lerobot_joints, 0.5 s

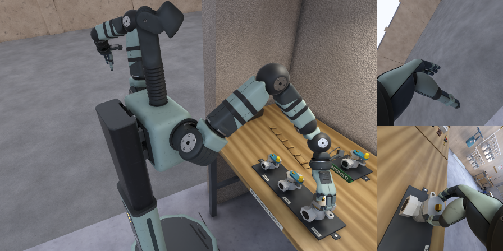R joints 135 10 -18 105 36 -32 84, 388 -479 92, 1 0 -100, -54 -84 -1, 45, tips 15 8 104, 20 65 106, 6 65 105, -8 37 46. L joints 167 10 -115 111 -43 -23 -7, 75 629 319, 0 3 -100, -31 -95 -3, 81, tips 13 10 103, 18 -89 104, 3 -89 105, -11 -90 102. Torso joints 718. Base. Camera -238 -703 810, 41 70 -58, 84 -54 -7
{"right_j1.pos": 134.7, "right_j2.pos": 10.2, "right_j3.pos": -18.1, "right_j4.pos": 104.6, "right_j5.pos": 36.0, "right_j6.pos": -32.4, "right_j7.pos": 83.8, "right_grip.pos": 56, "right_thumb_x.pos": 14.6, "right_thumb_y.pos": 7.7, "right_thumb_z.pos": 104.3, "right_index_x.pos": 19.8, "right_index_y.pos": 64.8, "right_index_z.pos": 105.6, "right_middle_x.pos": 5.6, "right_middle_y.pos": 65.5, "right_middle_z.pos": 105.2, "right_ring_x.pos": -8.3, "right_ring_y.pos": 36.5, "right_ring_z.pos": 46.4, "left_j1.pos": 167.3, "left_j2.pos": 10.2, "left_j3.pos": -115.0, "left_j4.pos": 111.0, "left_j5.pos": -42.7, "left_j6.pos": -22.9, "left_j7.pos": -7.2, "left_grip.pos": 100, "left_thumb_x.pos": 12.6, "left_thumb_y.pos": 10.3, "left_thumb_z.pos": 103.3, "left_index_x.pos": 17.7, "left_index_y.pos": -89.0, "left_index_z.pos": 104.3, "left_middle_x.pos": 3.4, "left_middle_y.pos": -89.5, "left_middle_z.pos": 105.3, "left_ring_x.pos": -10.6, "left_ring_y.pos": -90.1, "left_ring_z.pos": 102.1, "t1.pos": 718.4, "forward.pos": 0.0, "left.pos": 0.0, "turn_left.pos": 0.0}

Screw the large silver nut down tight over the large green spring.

{"right_j1.pos": 122.7, "right_j2.pos": 21.2, "right_j3.pos": -14.5, "right_j4.pos": 73.9, "right_j5.pos": 51.1, "right_j6.pos": -75.8, "right_j7.pos": 112.6, "right_grip.pos": 37, "right_thumb_x.pos": 15.2, "right_thumb_y.pos": 46.2, "right_thumb_z.pos": 93.3, "right_index_x.pos": 17.4, "right_index_y.pos": 42.7, "right_index_z.pos": 99.7, "right_middle_x.pos": 4.8, "right_middle_y.pos": 43.9, "right_middle_z.pos": 97.6, "right_ring_x.pos": -8.3, "right_ring_y.pos": 36.6, "right_ring_z.pos": 46.3, "left_j1.pos": 167.3, "left_j2.pos": 10.4, "left_j3.pos": -114.9, "left_j4.pos": 111.0, "left_j5.pos": -42.6, "left_j6.pos": -22.8, "left_j7.pos": -7.2, "left_grip.pos": 100, "left_thumb_x.pos": 12.6, "left_thumb_y.pos": 10.3, "left_thumb_z.pos": 103.3, "left_index_x.pos": 17.8, "left_index_y.pos": -89.0, "left_index_z.pos": 104.3, "left_middle_x.pos": 3.4, "left_middle_y.pos": -89.5, "left_middle_z.pos": 105.3, "left_ring_x.pos": -10.6, "left_ring_y.pos": -90.1, "left_ring_z.pos": 102.1, "t1.pos": 718.7, "forward.pos": 0.3, "left.pos": -0.1, "turn_left.pos": 0.0}
